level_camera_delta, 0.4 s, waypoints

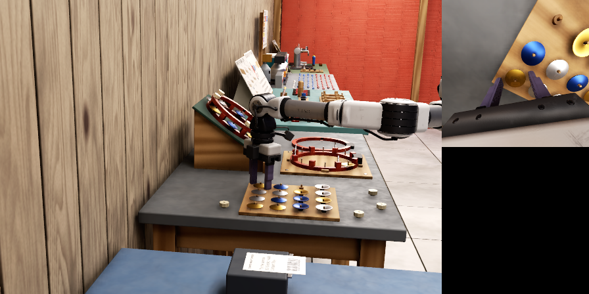R 120 466 1505, -1 100 0, 59 1 -81, 54. Base. Camera 490, 0 23 97, 100 -1 0

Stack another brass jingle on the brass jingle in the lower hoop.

R500500500500500500482 B500500500
